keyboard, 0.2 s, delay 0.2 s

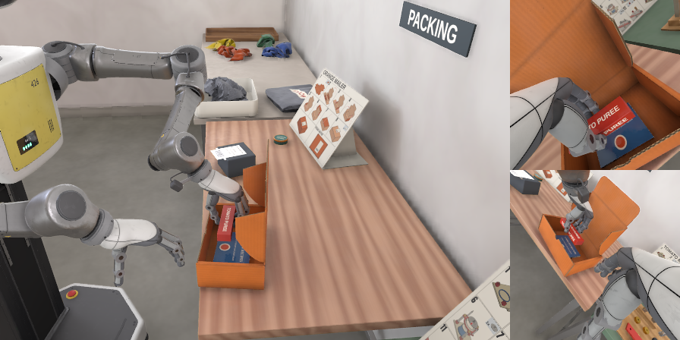R -216 584 602, 8 100 4, 88 -9 48, 104, tips 9 -10 133, 25 113 135, 7 113 136, -12 113 132. L -68 648 837, 1 100 6, -100 1 6, 30, tips 15 -27 134, 25 -73 135, 7 -74 135, -11 -74 131. Base. Camera 756, 0 51 86, 100 -1 0

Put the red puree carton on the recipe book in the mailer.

L> f23 x15
